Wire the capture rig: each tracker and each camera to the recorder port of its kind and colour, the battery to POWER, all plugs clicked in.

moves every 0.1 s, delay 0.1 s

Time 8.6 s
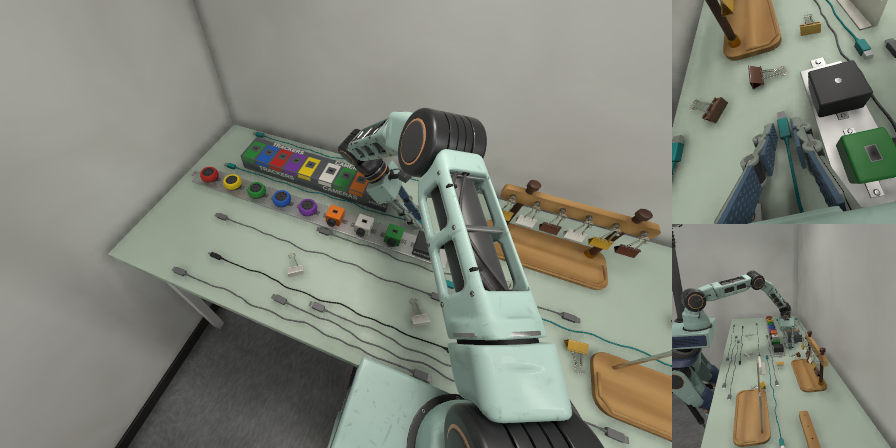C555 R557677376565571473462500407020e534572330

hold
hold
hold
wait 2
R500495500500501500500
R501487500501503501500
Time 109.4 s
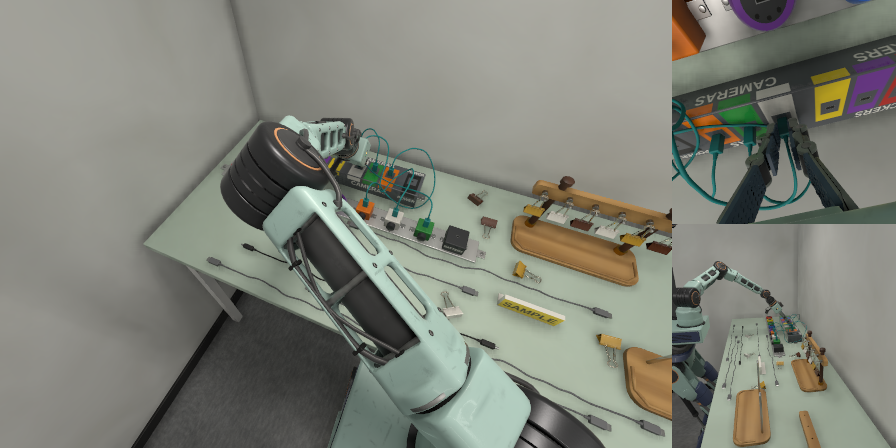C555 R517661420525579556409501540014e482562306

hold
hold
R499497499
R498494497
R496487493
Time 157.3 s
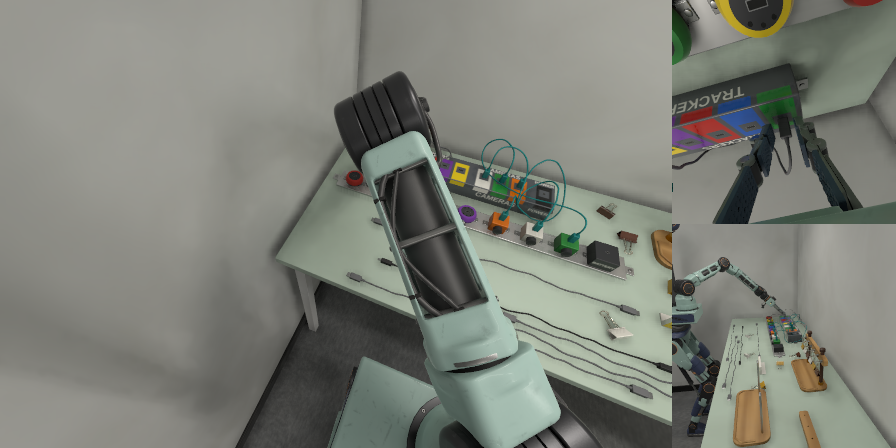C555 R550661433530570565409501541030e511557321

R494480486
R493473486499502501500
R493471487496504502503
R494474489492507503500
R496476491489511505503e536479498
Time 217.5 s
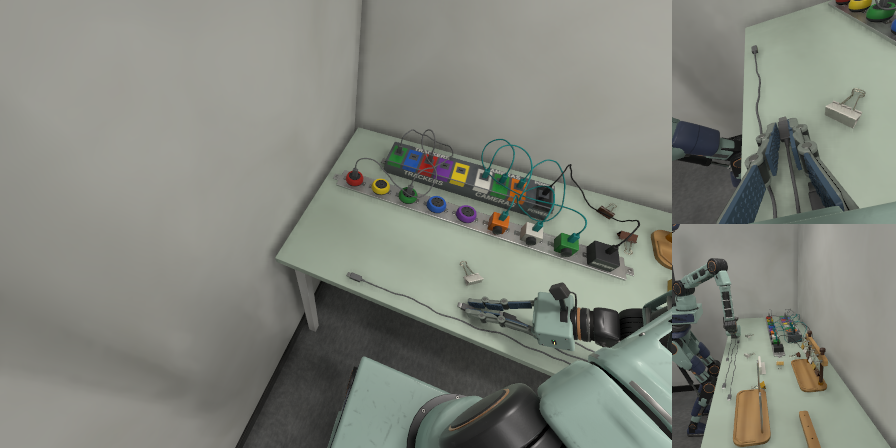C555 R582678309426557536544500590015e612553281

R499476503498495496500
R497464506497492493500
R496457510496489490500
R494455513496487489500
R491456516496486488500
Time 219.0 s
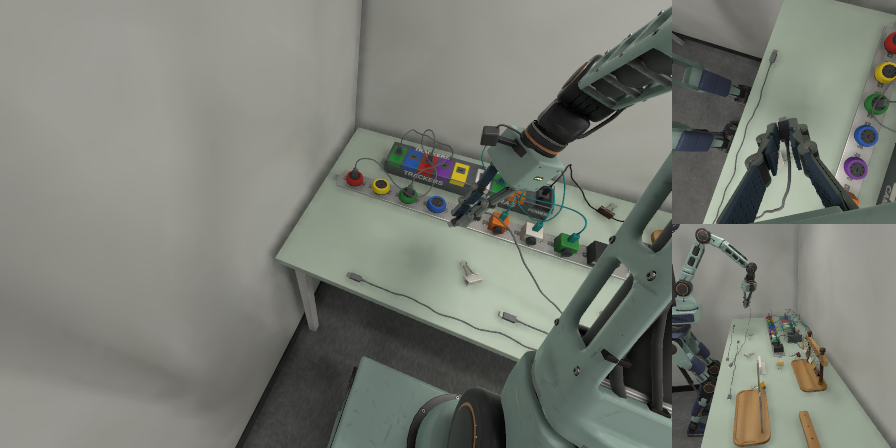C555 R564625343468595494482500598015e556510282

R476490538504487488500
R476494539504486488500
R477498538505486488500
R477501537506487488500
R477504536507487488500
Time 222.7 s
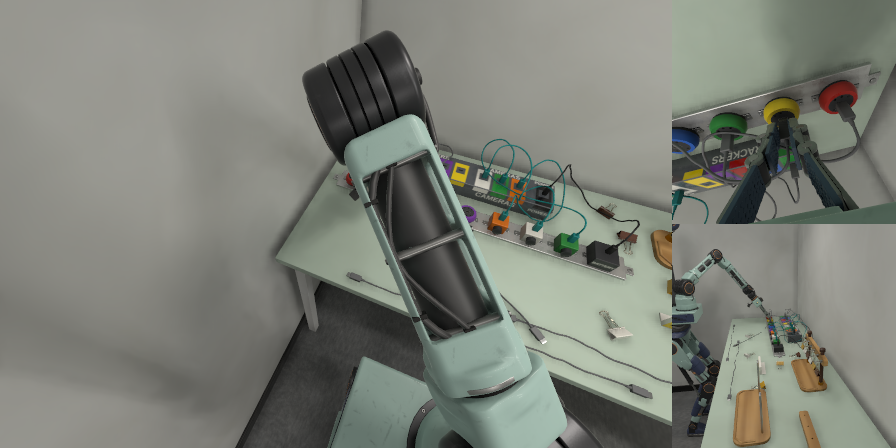C555 R533666405524582552409500542015e504542311

R501514497498500501500
R501518497496500501500
R501520496495500501500
R501521496
R501514496
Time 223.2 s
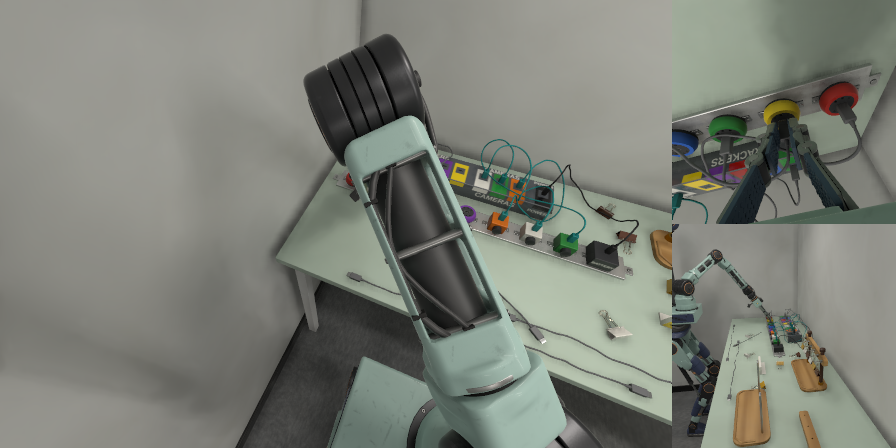C555 R533667405523582553409499541015e505544312

R501510497497501500500
R500506498498501500500
R500503499499500500500
R500502499
hold
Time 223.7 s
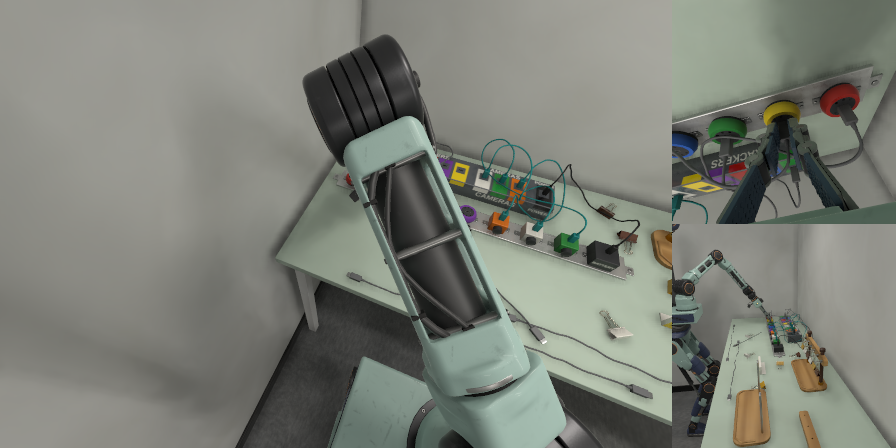C555 R533667405523582552409499542015e504543311

hold
R500501499
R500500500500501500515
hold
R500499500500500500500
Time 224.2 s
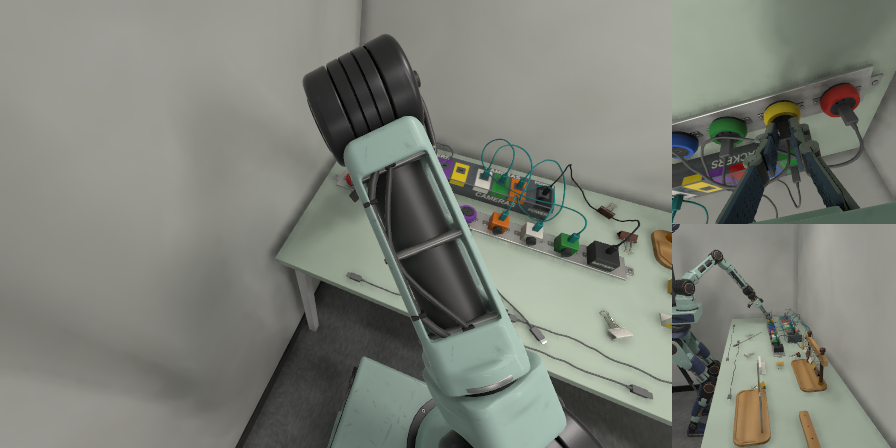C555 R533667404524582552409499542023e504543311

hold
hold
R499498499
R498494497
R497487493
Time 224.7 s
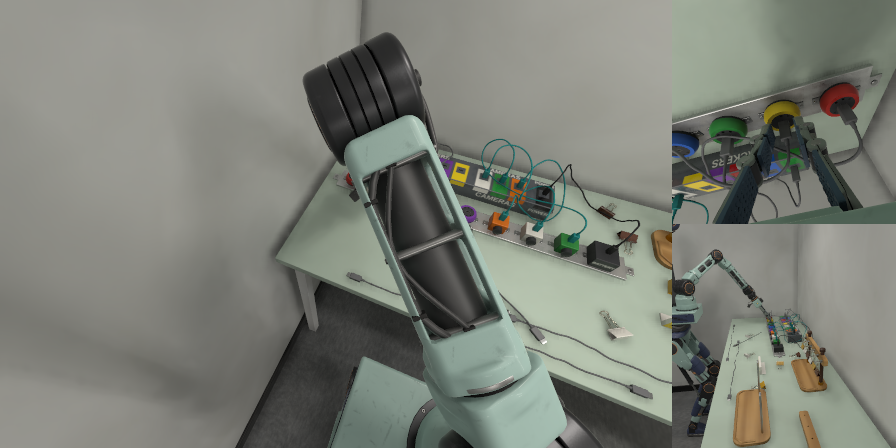C555 R533667404523582552409499542030e504543311

R496479490500500500503
R497472487499499500500
R499467487497498501504
R508466485493495503500
R518468482489492504504
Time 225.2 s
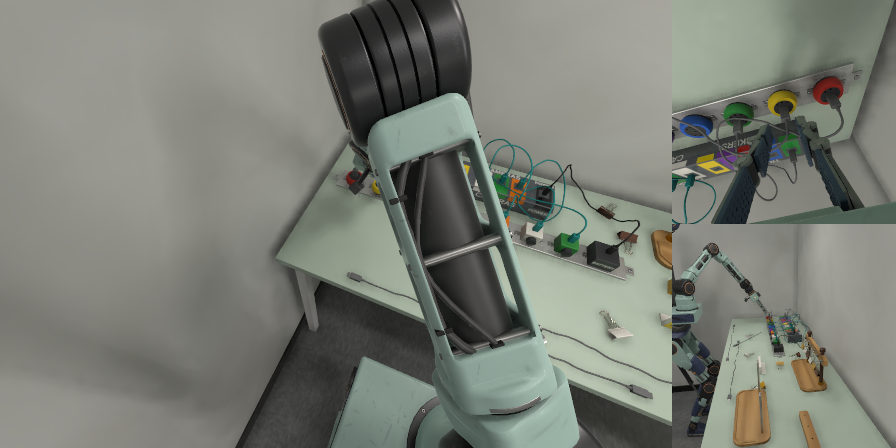C555 R532653398521584550408499540036e508531304

R528471479487490505500
R533476474486489505503e573479485
R535481472485488504500
R535485471484488504503
R536488471484489504500
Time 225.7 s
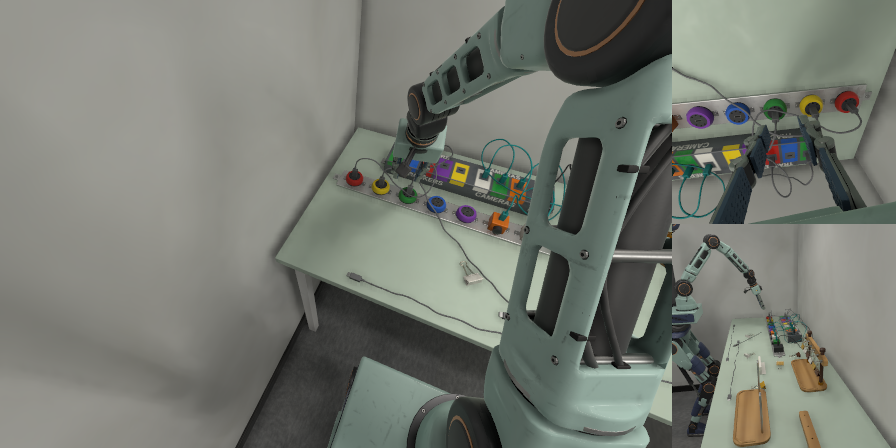C555 R546641386508594533403500524043e544517296

R537491471484489503503
R537493471484489502500
R537495471484489501503
R536496471485489501500
R536497470485489500503
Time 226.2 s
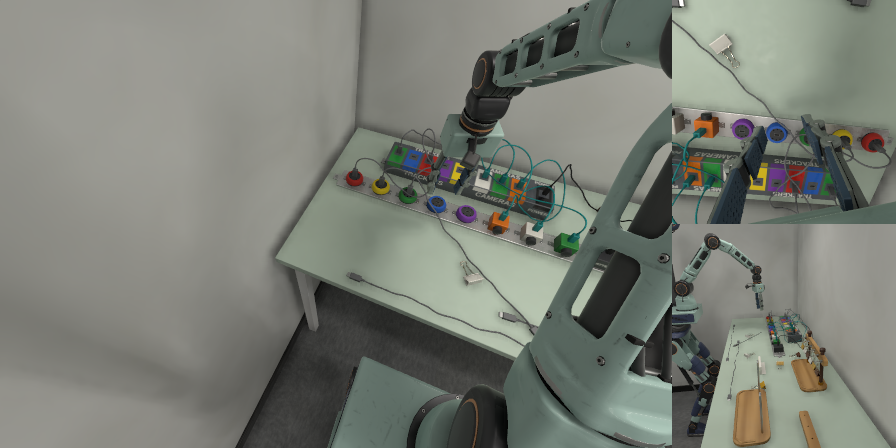C555 R567635368500600503400500502052e561518292

R535498471485489499500
R535499471484489498503
R534500472485489497500
R535502472485489496503
R535503472485489496500
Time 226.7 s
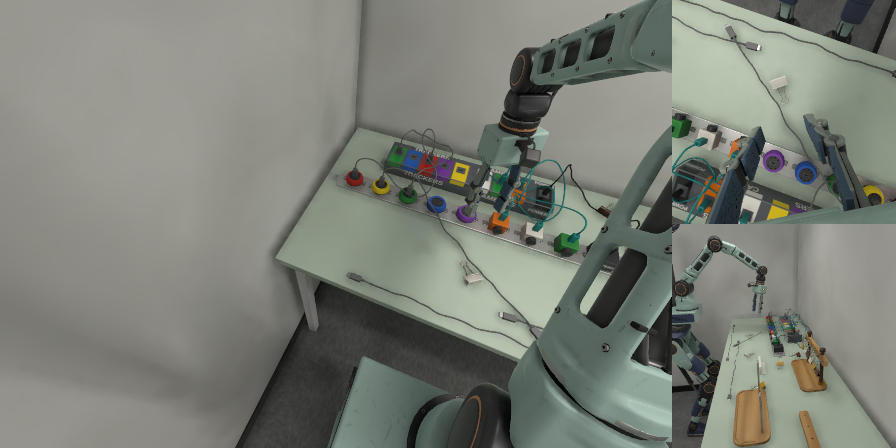C555 R586634352504597476402500481060e568522294

R534504472485489495503
R534505471485489494500
R532506471486489494500
R532508472486489494500
R532510472486489493500
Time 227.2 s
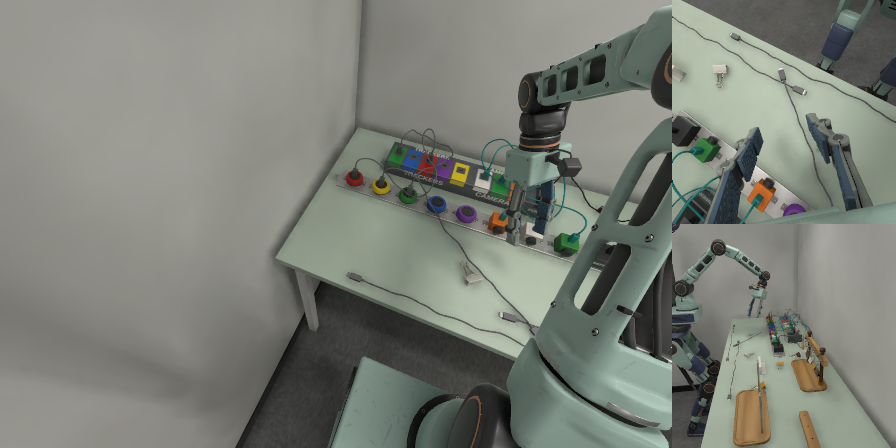C555 R602637338518588455407500463065e571527298

R531512472487489493500
R530514471487489492500e504511509
R529518473488489491500
R528523475488489491500
R522527479489490492500
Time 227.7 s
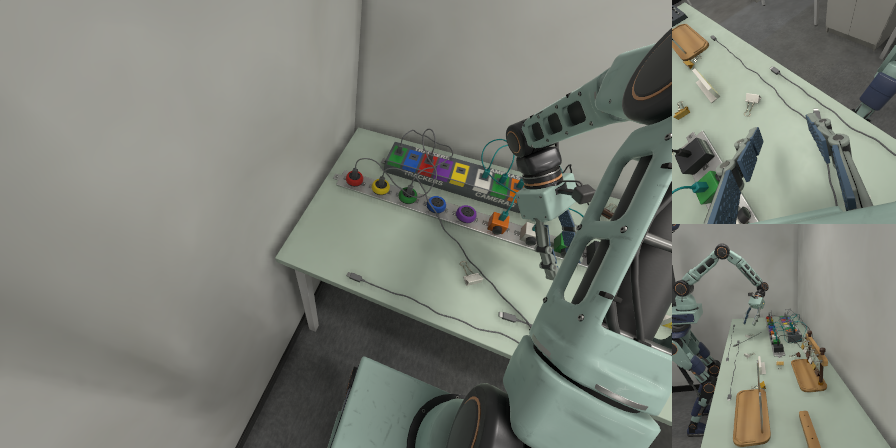C555 R620645321541569440418500443065e573533304

R517528484491491493500
R510522491495494495500
R504514496498497497500
R501506499
hold
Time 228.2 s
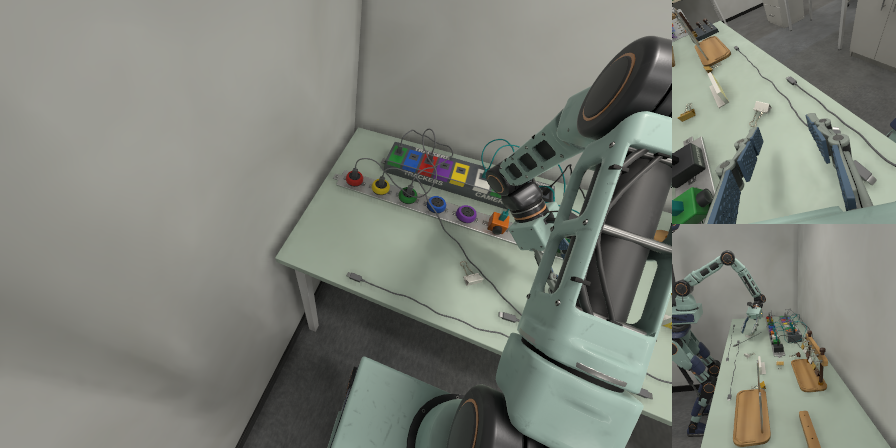C555 R627656315554557438425500434065e573543312

hold
hold
R500500500500500500540
hold
hold
hold
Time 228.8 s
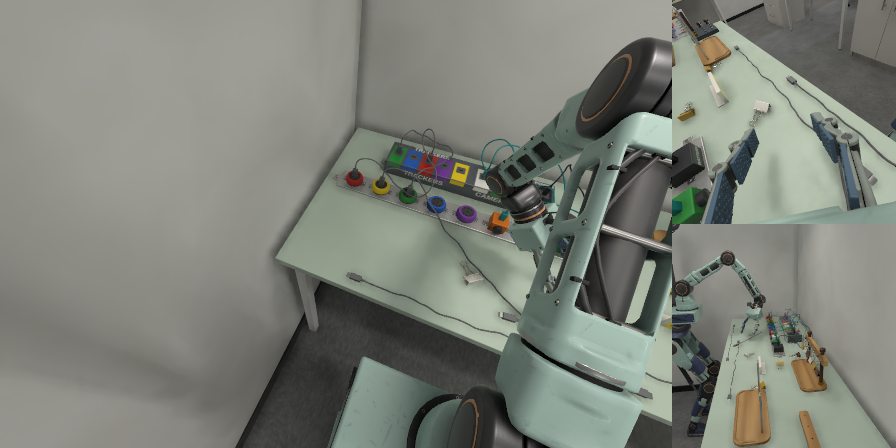C555 R627656315554557438425500434084e573543312

hold
hold
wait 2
R498497498500501500476
R496494495500502500460
R489492487500504500460
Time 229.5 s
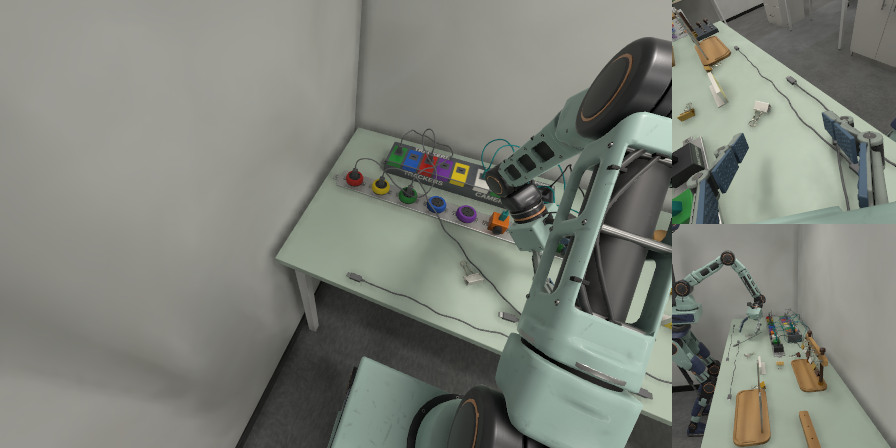C555 R626656315554557438424500435105e573543312

R482493479500506501460
R478503473500508500461
R477516471500509500500
R481526477499508500500
R487528485499507500500
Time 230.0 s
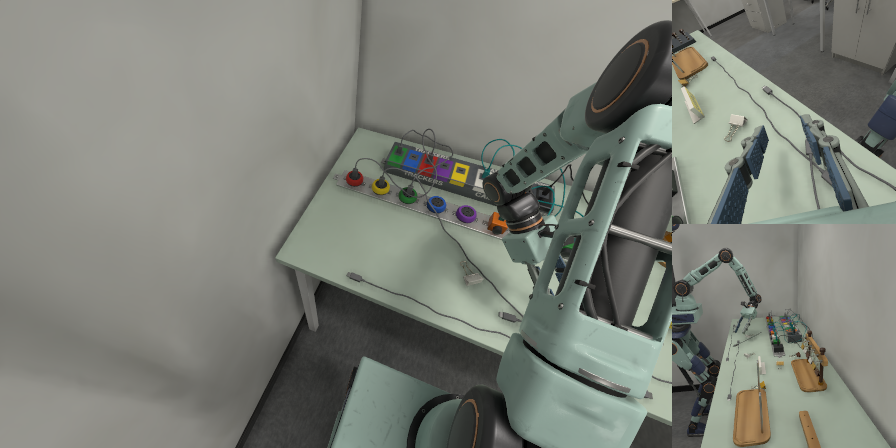C555 R618655305547558433418500443050e572539310

R493523492
R497513497501502501500
R499505499
hold
hold
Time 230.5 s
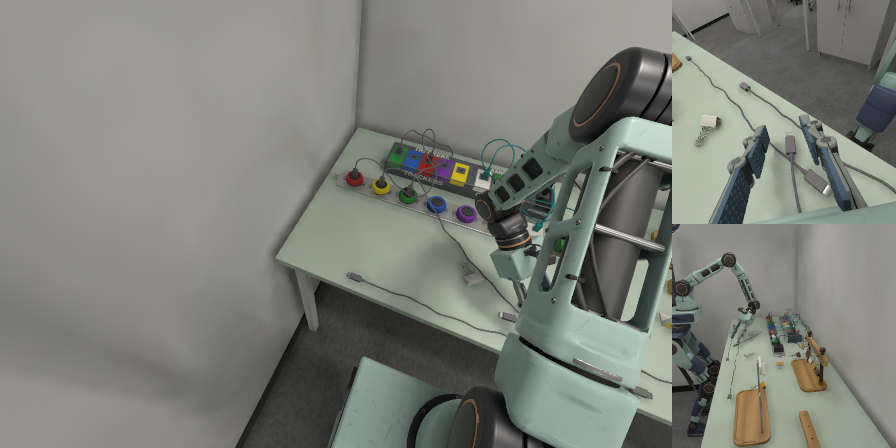C555 R613666299541558429414500450046e573546313

hold
R501503501500501500488
R500506502500503500478
R500510502499505500500
R499513502499506500500
R500514502500505500500e509516504
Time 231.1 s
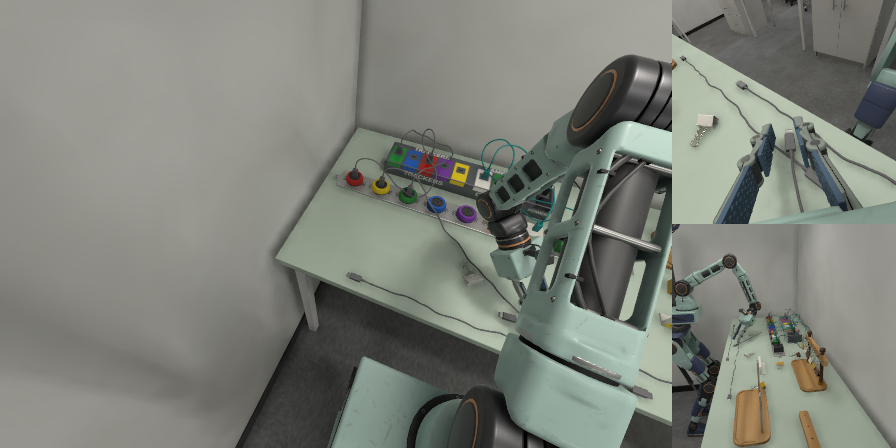C555 R613669300538557427412500453024e575549314

R500514501500503499500e507513503
R500511500
R499507500
R496504498
R493501496
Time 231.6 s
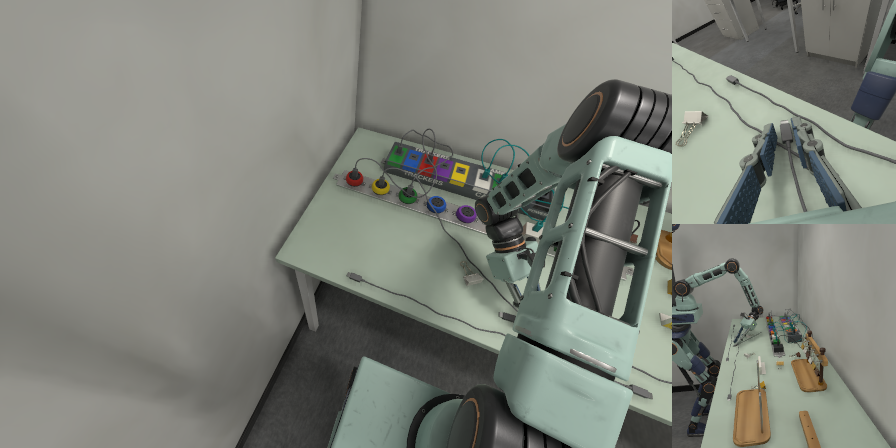C555 R613675300535557425409500458024e577556316

R492500496
R493500497
R495503498
R498506500
R500506500
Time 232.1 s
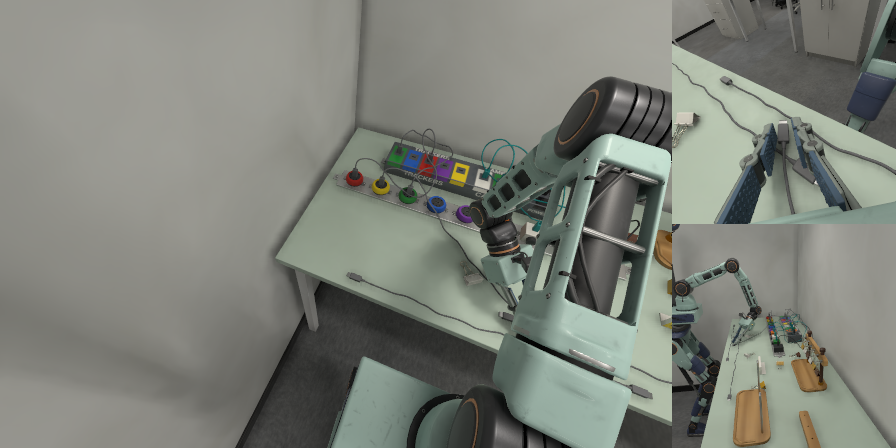C555 R610676298535557425409500458024e576555317

R500504500
R500502500
hold
hold
R500500500500500501476
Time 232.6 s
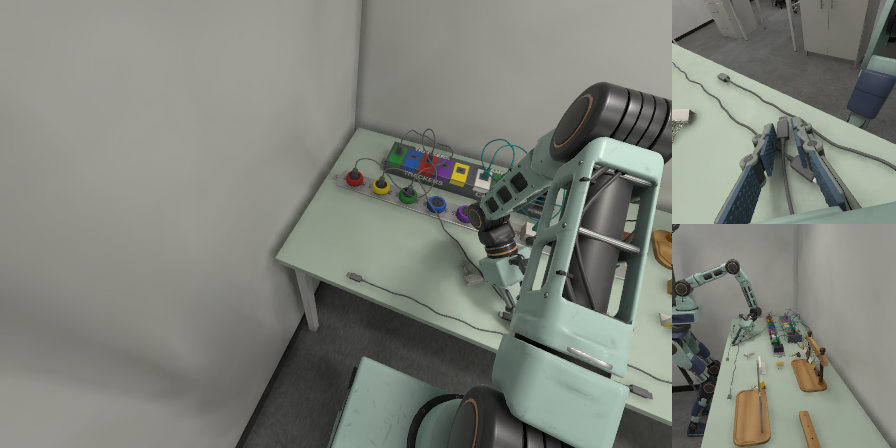C555 R610678298535557425409500458024e576557318

hold
hold
hold
hold
hold
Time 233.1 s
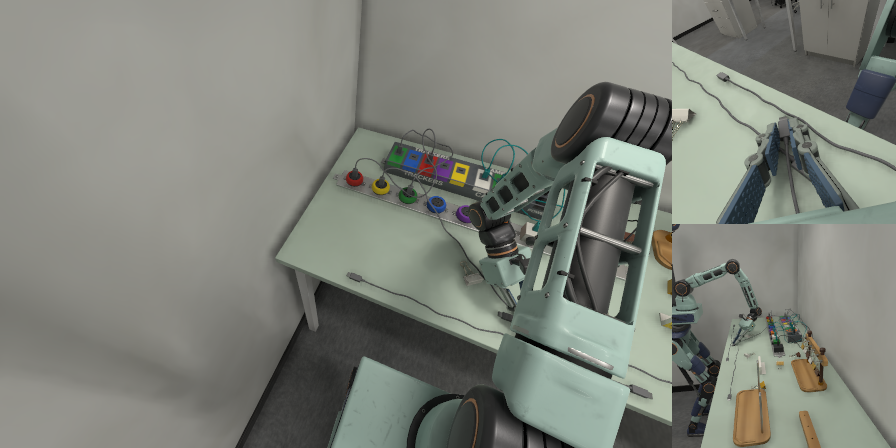C555 R610678298534557425409499458015e576557317

hold
hold
R500495500501501500500
R500488500502501500500
R500474502504502501500
R501461505507504503500
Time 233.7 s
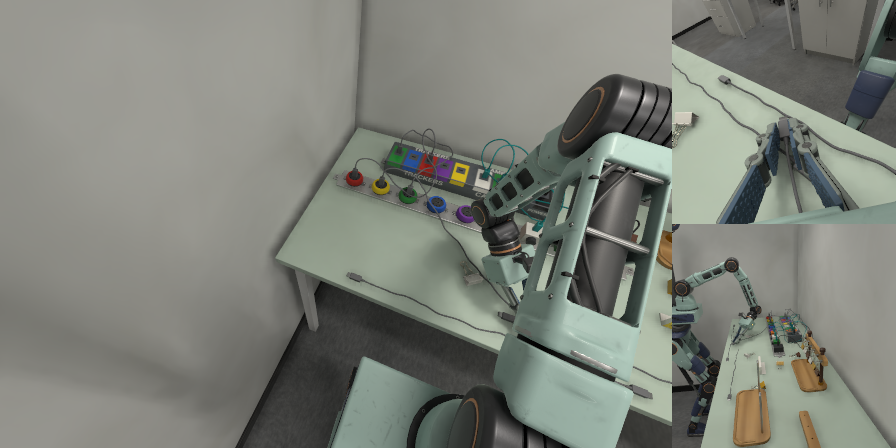C555 R609674299534559426409500459015e576554316

R501452509510506505500
R500450512511507505500
R499450518511508505500
R497452524512508505500
R497456529513508504500
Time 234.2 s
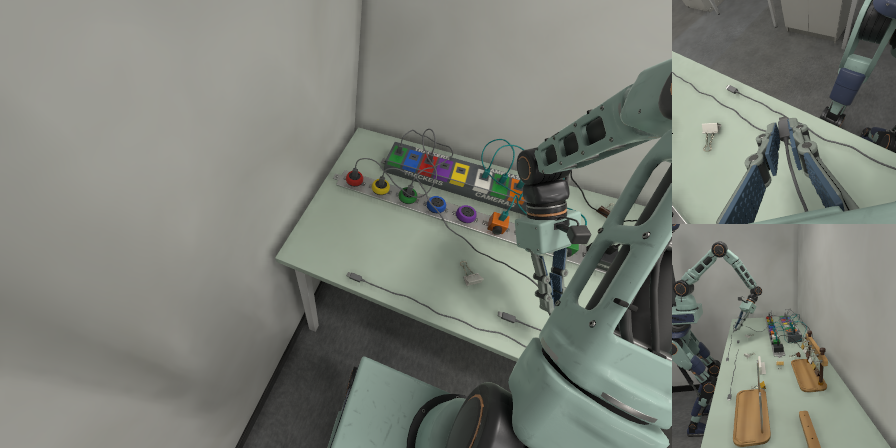C555 R609651304522573436405500468015e576530299

R496458533513508504500
R495463537514508503500
R494467541515508503500
R493471545515509503500
R493474548515509503500
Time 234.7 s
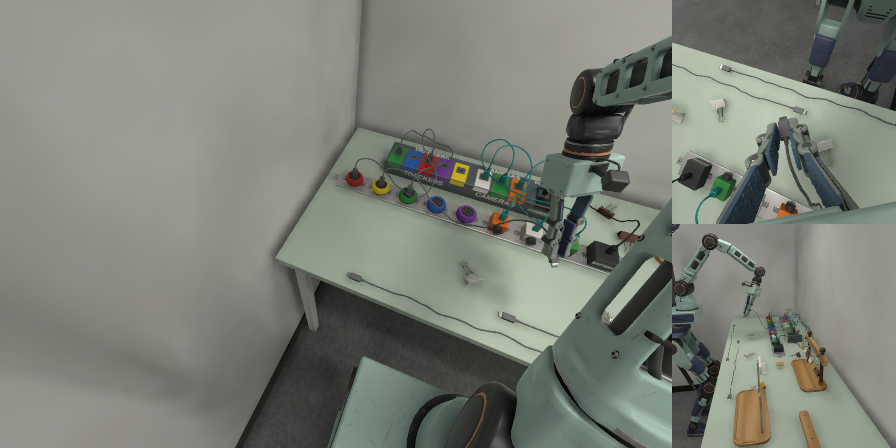C555 R607629323508589455402501483015e572518287

R492480550516508502500
R491484552517509501500
R491489553517509500500
R492494553517509500500
R491499553517509500500e503505505
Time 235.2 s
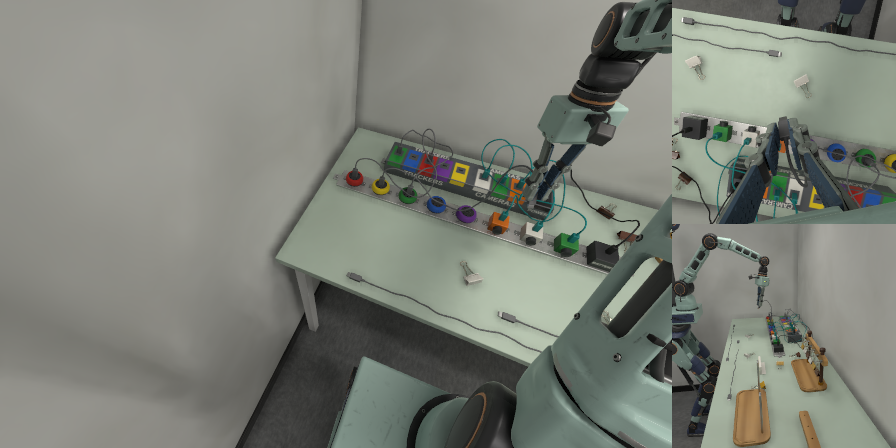C555 R603618353501599485400501501015e572518287

R491503554517509499500
R491509553517509498500
R490513553517509498500
R491519550517508497500
R493524550518509497500
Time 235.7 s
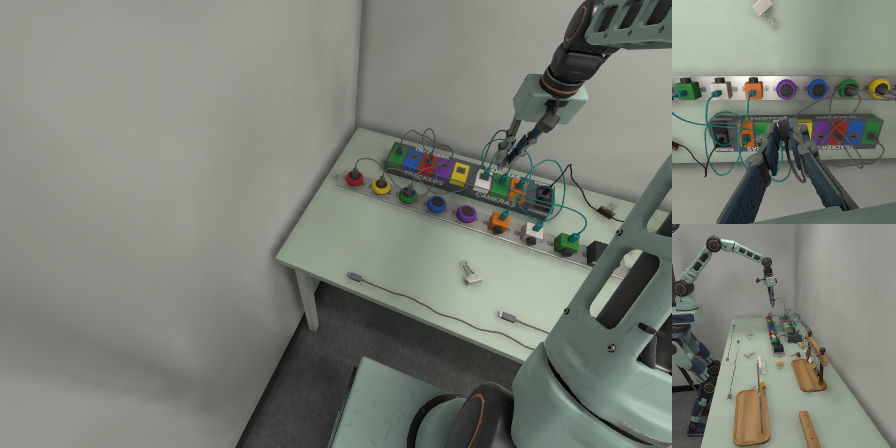C555 R598621382503599515402500518015e572522292

R493529546517509496500
R494534542516509495500
R495539537516508495500
R497542532515508495500
R499540523513507495500
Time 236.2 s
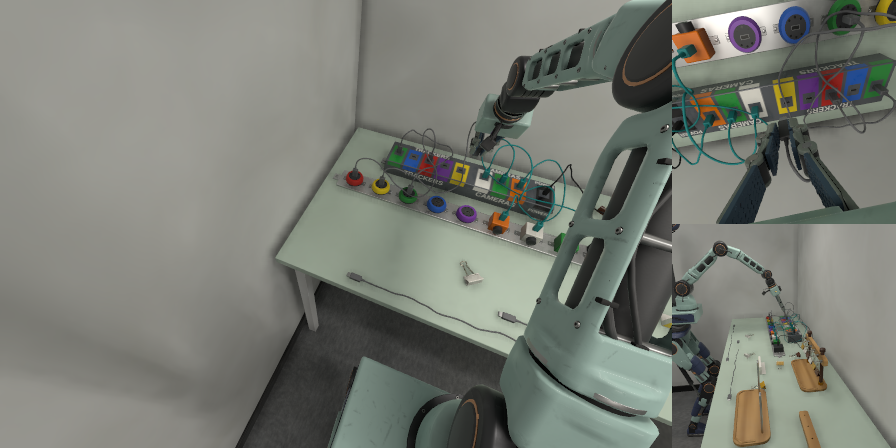C555 R595638406515589542406500534015e567528302

R499537516510505496500
R500529511507503497500
R501523506504502498500
R501515503
R501509501
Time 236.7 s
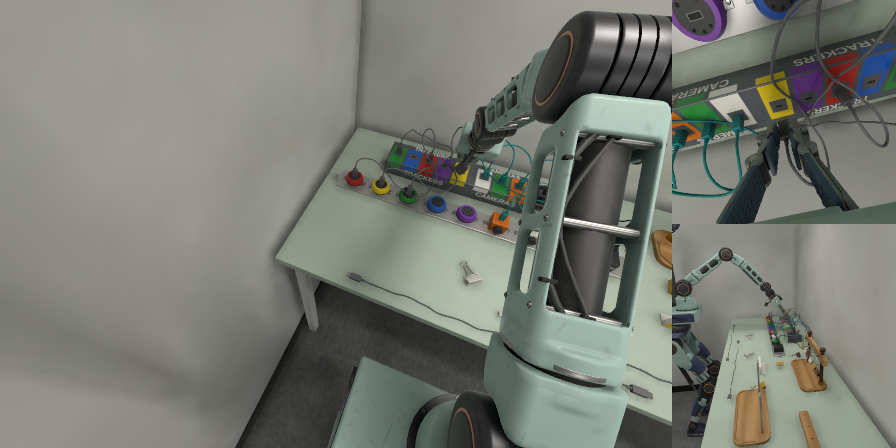C555 R595654413523582553409500541015e558538313

hold
hold
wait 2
R500503499500501500500
R500505498
R500508498
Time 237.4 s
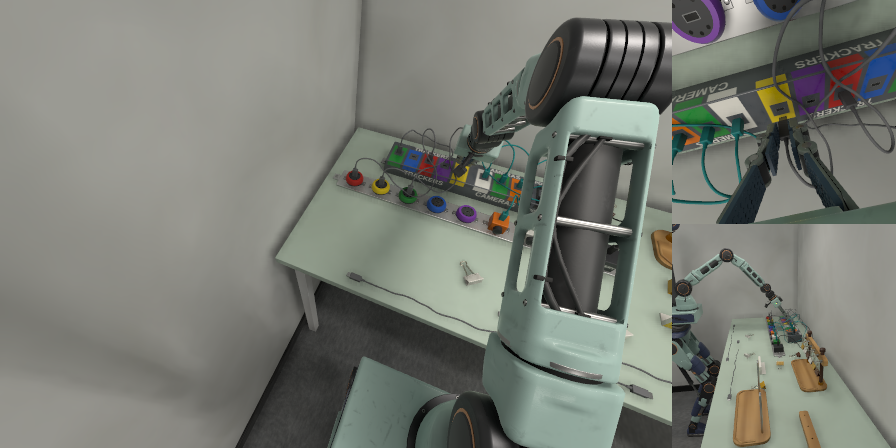C555 R596656413524582552409500541015e557539315

R500508498
R500508498499500500500
R500507499
R500506499
R500507499
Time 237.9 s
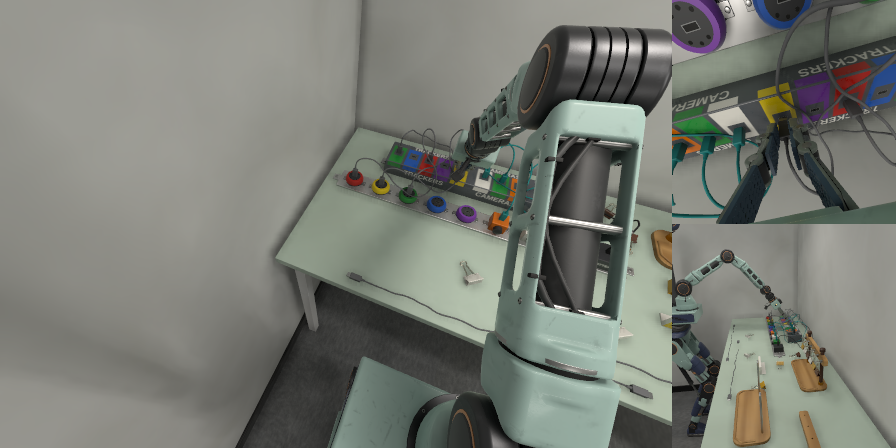C555 R595659412524582552409500541015e557541316

hold
R500506499
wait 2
R500508498
R500511498
R500517496497501501500
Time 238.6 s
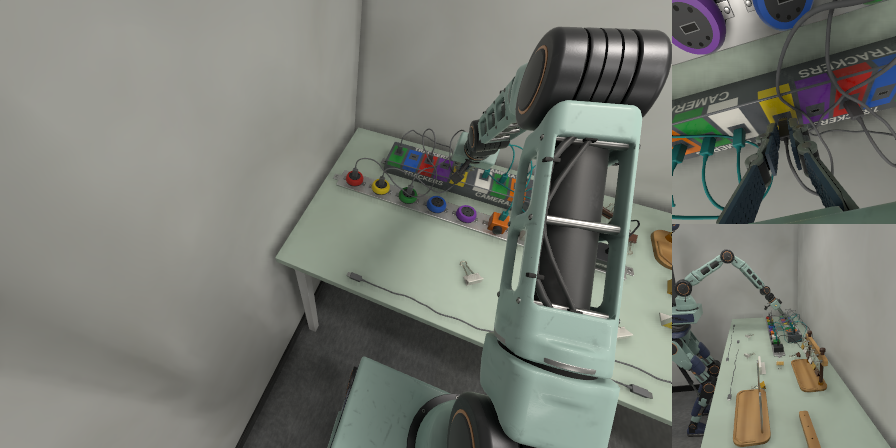C555 R596660413524581553409500541015e557541317

R499522495495501501500
R499526494494500501500
R499527494493500502500
R500521495494500502500
R500516497496500501500
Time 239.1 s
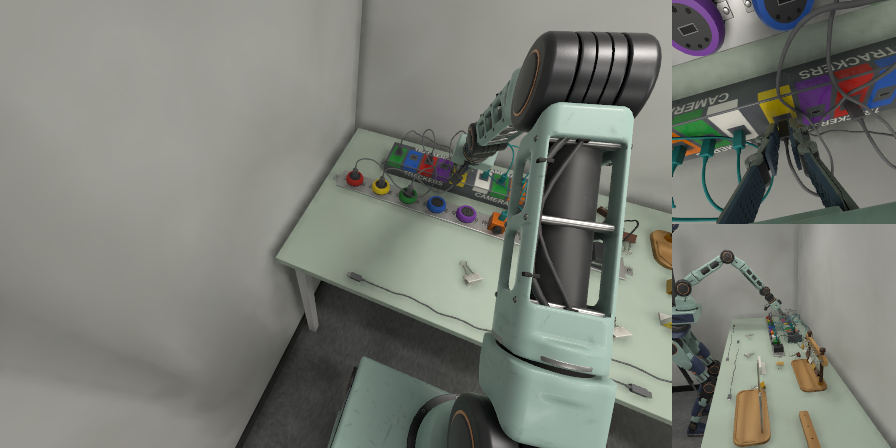C555 R596660413525581553409500542015e557543318

R500511498497500501500
R500508499498500500500
R500507499
hold
hold
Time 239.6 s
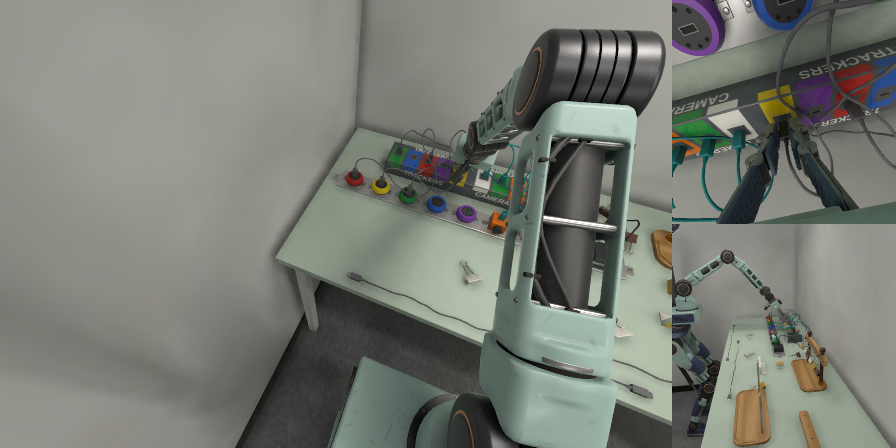C555 R595660413524581553409500542015e556542317

R500510499
R500513498497500501500
R500518496496500501500
R499523494495500502500
R499529493494500502500
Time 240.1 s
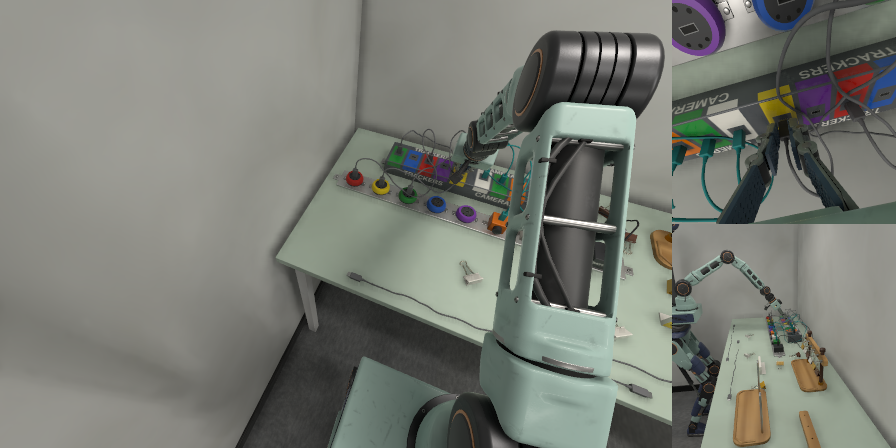C555 R596660413524582552409500542015e557542318

R499533491493501502500
R499535491492501502500
hold
R500524494
R501519494495500501500
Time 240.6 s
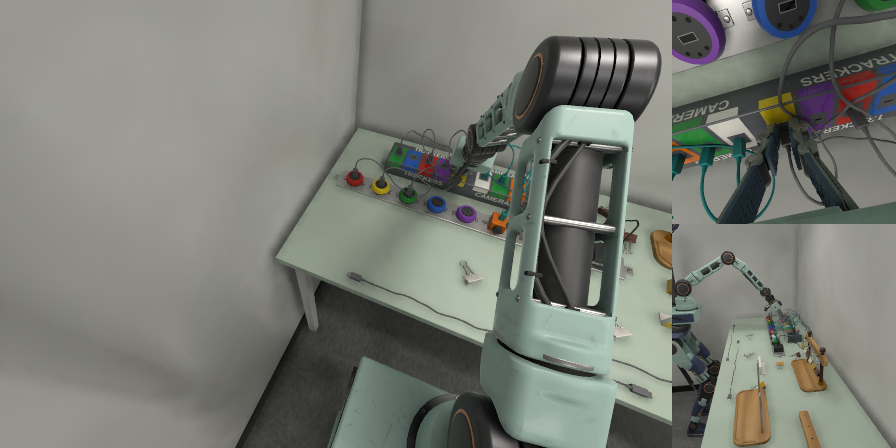C555 R595663413523583551409500542015e558544319

R501513496497500500500
R501506498499500499500
R501501500500500499500
R501498501500500499500
R502497501
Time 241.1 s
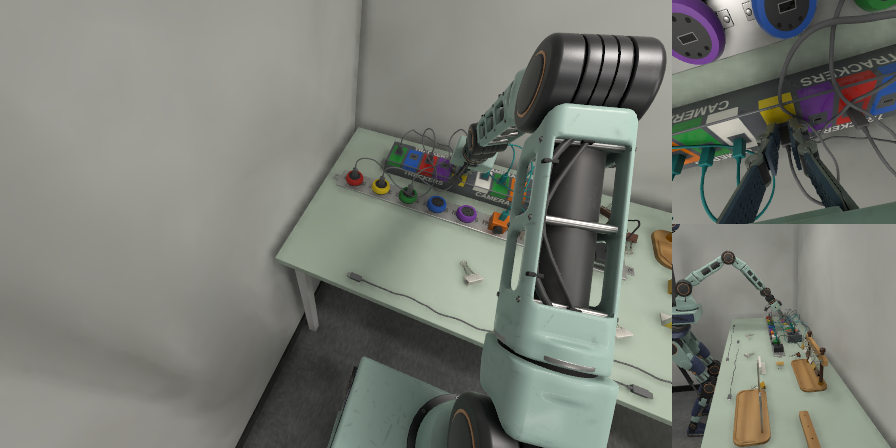C555 R595663412523583551409499542015e557543317

hold
hold
R500498500
R500499500500501499515
hold
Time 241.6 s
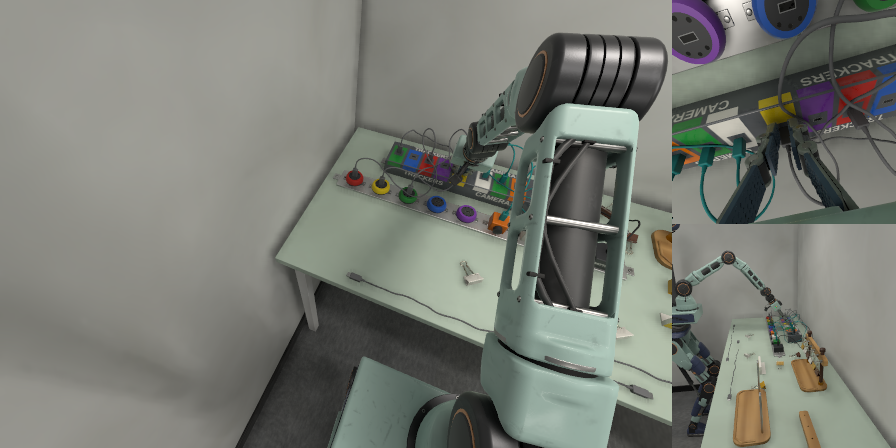C555 R595663412523583550409500542015e558543317

hold
hold
R498502499
R498500498
R497496496
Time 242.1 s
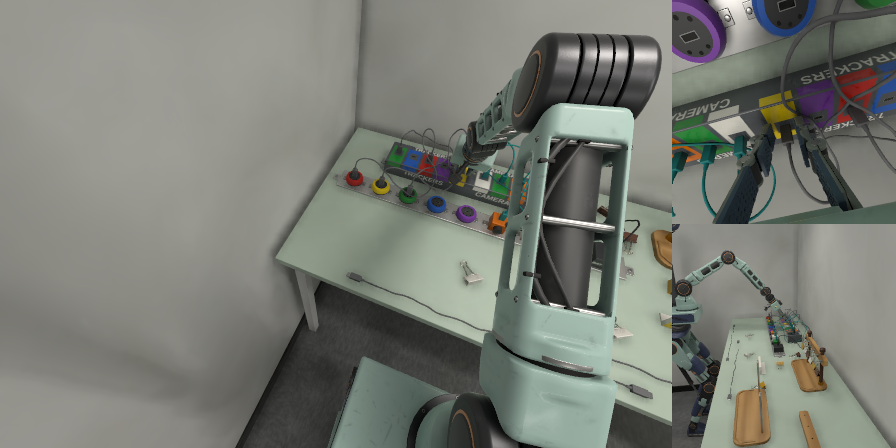C555 R595662412524583550409500543030e557543317

R496487493
R496478490
R496470488498501501500
R496467486496504502503
R498467483493508504500
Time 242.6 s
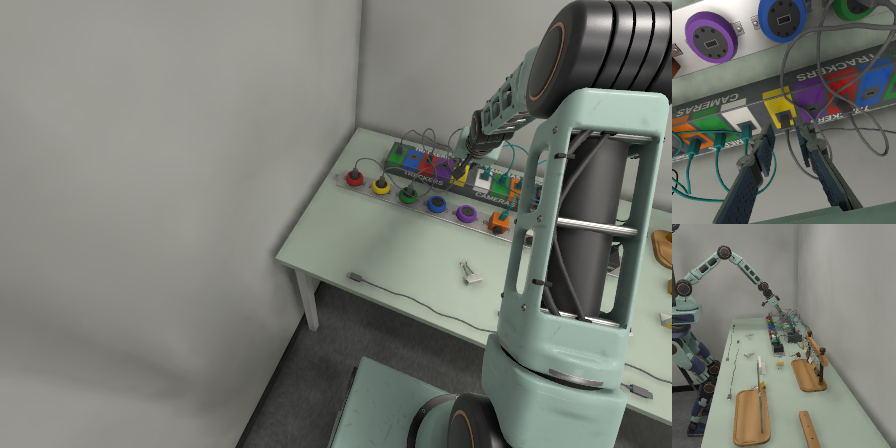C555 R593654407524584549410500543030e555535312

R499472479490511506500
R501478474489513507500
R502483471489514507500
R503487468489514508500
R503491467489514509504
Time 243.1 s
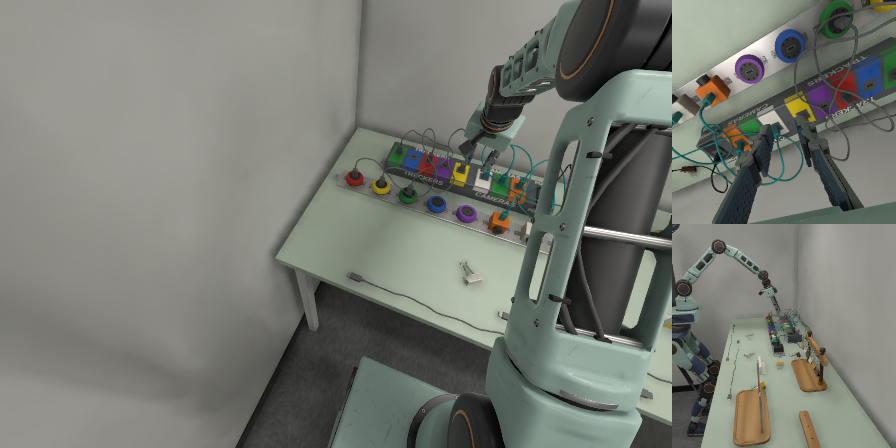C555 R593639393522593528422500563033e553526304

R504493467489514510500
R504494466489514510505
R504495466490514511500
R505496467491514511500e517498492
R505498466492514511500
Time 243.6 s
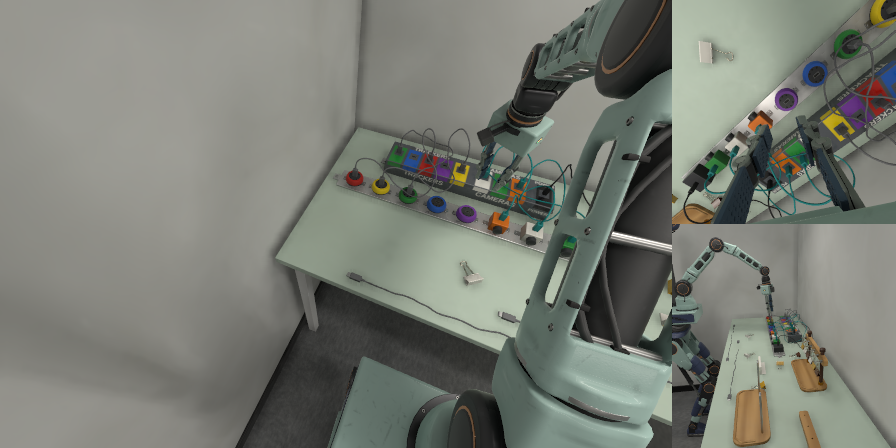C555 R594635375508599506441500581038e558523300

R506500466493513512503
R505501466493513512500
R506501466493514512500
R506502465494514513500
R506503465495513513503
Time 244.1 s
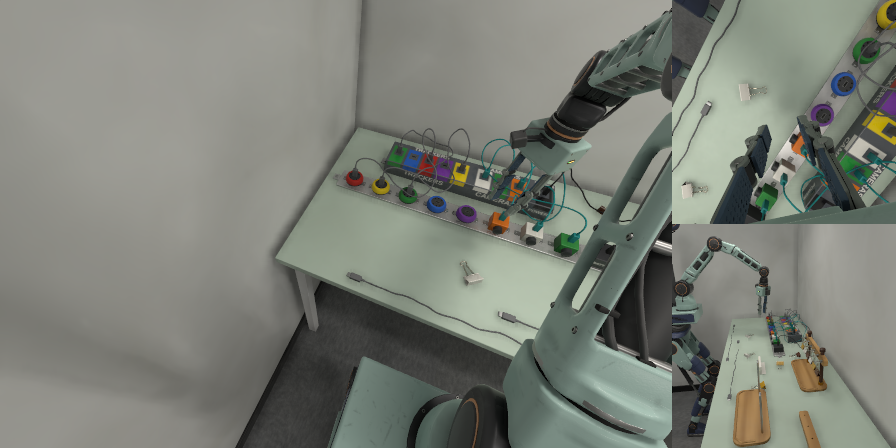C555 R597635356486599495464500593041e567522295

R507505465496513513500
R506506466496514513500
R507507465497514513500
R507509465498514514500
R507511465499514514500
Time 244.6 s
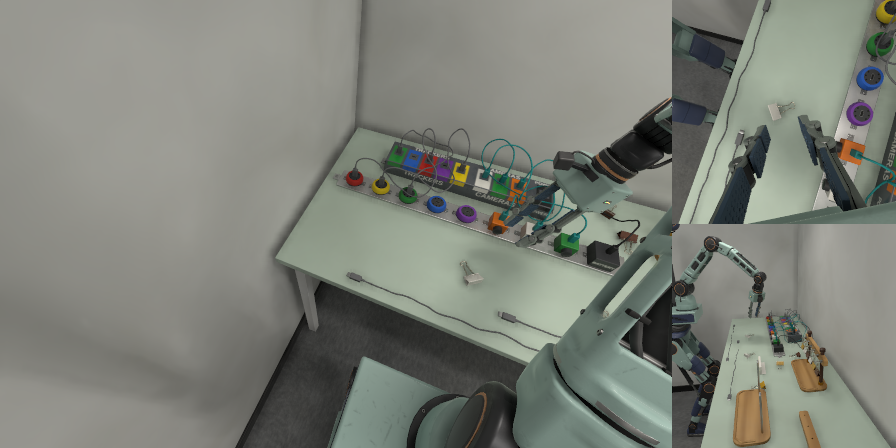C555 R600638337461592496489500599044e577522289

R506512466499513513503
R506514465500513514500
R506516467501513514500
R507519468501514514500
R506521470502514513500
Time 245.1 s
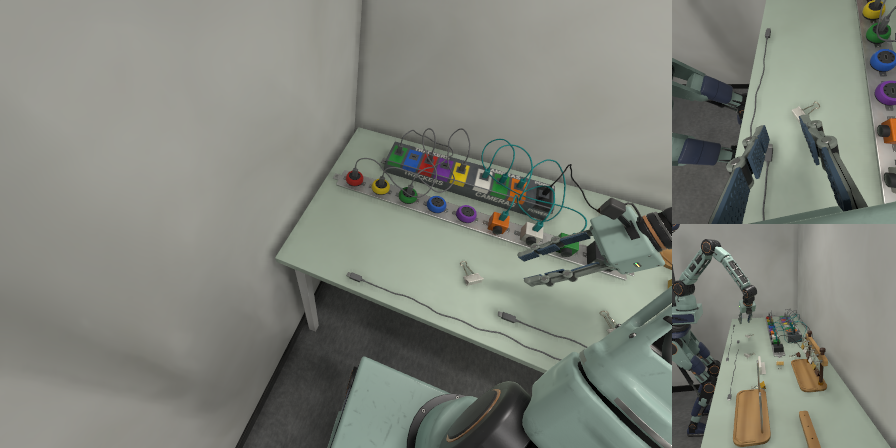C555 R603646318439578510515499599047e592527281

R505525472503514513500
R505529474504513513500
R505531480504512511500
R504531486503511509500
R502523492502507506500
